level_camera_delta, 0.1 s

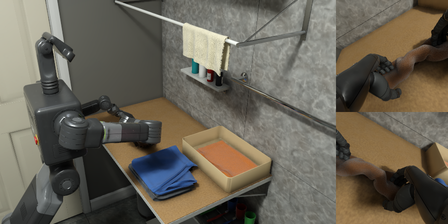R -153 986 1519, -8 97 21, 86 -4 50, 56, tips 15 12 125, 21 83 126, 4 82 126, -12 83 121, -28 85 109. L -241 986 1658, 14 97 -17, -86 4 -50, 55, tips 15 -12 124, 21 -82 125, 4 -82 125, -12 -83 121, -28 -85 109. Base. Camera 1806, 0 46 89, 100 1 0

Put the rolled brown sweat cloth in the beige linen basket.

R500500500500500500494t500505500i500495500m500494500r500494500l500495500 L500500500500500500494t500494500i500506500m500506500r500506500l500505500 B500500500
